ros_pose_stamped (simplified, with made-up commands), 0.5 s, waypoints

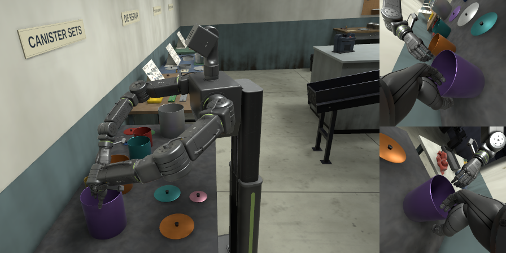R 560 11 205, 26 0 -97, 0 100 0, 40, tips 12 13 104, 18 65 105, 3 66 105, -10 66 102, -23 68 92. L 559 207 205, 26 0 -97, 0 100 0, 40, tips 13 -13 104, 18 -65 105, 3 -66 105, -10 -66 102, -23 -68 92. Base. Camera 344 1143 908, -14 -90 -41, -98 18 -5
right_pose: {position: {x: 0.5605, y: 0.0107, z: 0.2054}, orientation: {x: 0.002, y: 0.992, z: 0.000, w: 0.129}}
right_gripper: {position: 0.0399}
right_thumb: {thumb_x: 0.0125, thumb_y: 0.0130, thumb_z: 0.1043}
right_index: {index_x: 0.0176, index_y: 0.0652, index_z: 0.1051}
right_middle: {middle_x: 0.0034, middle_y: 0.0659, middle_z: 0.1048}
right_ring: {ring_x: -0.0104, ring_y: 0.0661, ring_z: 0.1023}
right_little: {little_x: -0.0231, little_y: 0.0677, little_z: 0.0918}
left_pose: {position: {x: 0.5593, y: 0.2066, z: 0.2052}, orientation: {x: 0.000, y: 0.991, z: 0.000, w: 0.131}}
left_gripper: {position: 0.0398}
left_thumb: {thumb_x: 0.0126, thumb_y: -0.0131, thumb_z: 0.1043}
left_index: {index_x: 0.0176, index_y: -0.0652, index_z: 0.1051}
left_middle: {middle_x: 0.0034, middle_y: -0.0658, middle_z: 0.1048}
left_ring: {ring_x: -0.0104, ring_y: -0.0662, ring_z: 0.1022}
left_little: {little_x: -0.0230, little_y: -0.0677, little_z: 0.0918}
base: {forward: 0.0000, left: 0.0000, turn_left: 0.000}

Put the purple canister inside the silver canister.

right_pose: {position: {x: 0.5606, y: 0.0204, z: 0.1763}, orientation: {x: 0.003, y: 1.000, z: 0.000, w: 0.002}}
right_gripper: {position: 0.0402}
right_thumb: {thumb_x: 0.0121, thumb_y: 0.0127, thumb_z: 0.1046}
right_index: {index_x: 0.0176, index_y: 0.0654, index_z: 0.1051}
right_middle: {middle_x: 0.0034, middle_y: 0.0660, middle_z: 0.1048}
right_ring: {ring_x: -0.0105, ring_y: 0.0659, ring_z: 0.1023}
right_little: {little_x: -0.0229, little_y: 0.0685, little_z: 0.0918}
left_pose: {position: {x: 0.5593, y: 0.2066, z: 0.1763}, orientation: {x: 0.001, y: 1.000, z: 0.001, w: 0.005}}
left_gripper: {position: 0.0401}
left_thumb: {thumb_x: 0.0122, thumb_y: -0.0128, thumb_z: 0.1046}
left_index: {index_x: 0.0176, index_y: -0.0654, index_z: 0.1051}
left_middle: {middle_x: 0.0034, middle_y: -0.0659, middle_z: 0.1048}
left_ring: {ring_x: -0.0105, ring_y: -0.0661, ring_z: 0.1022}
left_little: {little_x: -0.0229, little_y: -0.0685, little_z: 0.0918}
base: {forward: 0.0002, left: 0.0000, turn_left: 0.000}
